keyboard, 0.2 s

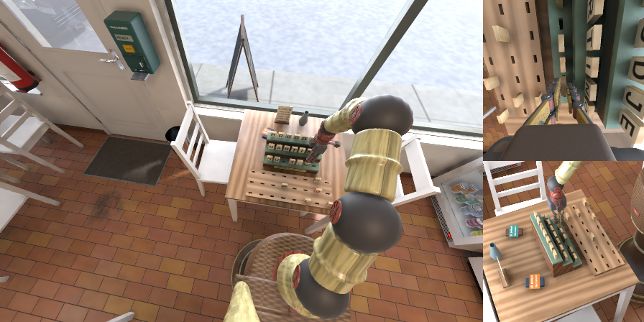R 400 892 536, 0 100 -1, 17 1 99, 11. Base. Camera 1757, 0 86 50, 100 0 0

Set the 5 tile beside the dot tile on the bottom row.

> f2 x11
